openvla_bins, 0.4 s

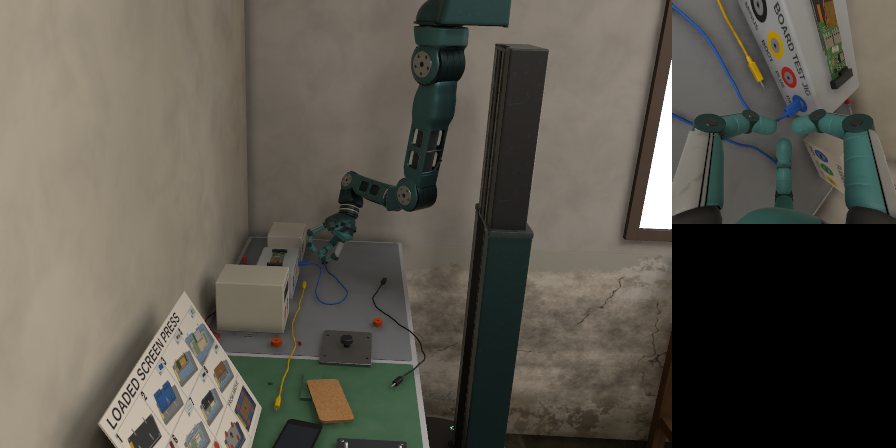R -59 94 1928, -63 74 24, -44 -59 68, 21, tips 0 -18 136, 16 9 137, -16 9 136. Base. Camera 791, 3 -95 -33

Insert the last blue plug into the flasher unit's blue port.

127 124 132 127 156 135 36 128 128 128 128 128 128 128 128 128 128 128 128
